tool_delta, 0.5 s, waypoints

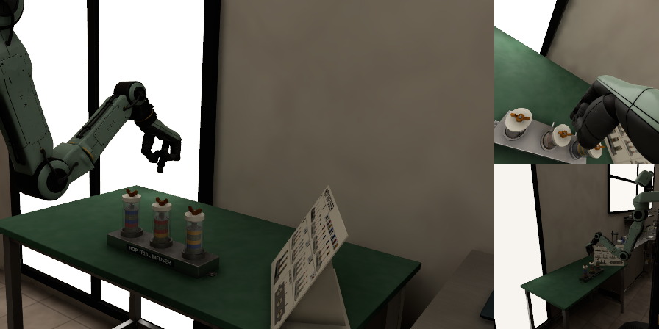R -243 384 1550, -1 100 0, 70 0 72, 0, tips 27 53 96, 23 58 149, 8 53 90, -14 48 80. Base. Camera 660, 1 23 97, 100 -5 0

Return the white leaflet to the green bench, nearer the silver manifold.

R422512518501500513500t500500500i500500500m500500500r500500500 B500500500
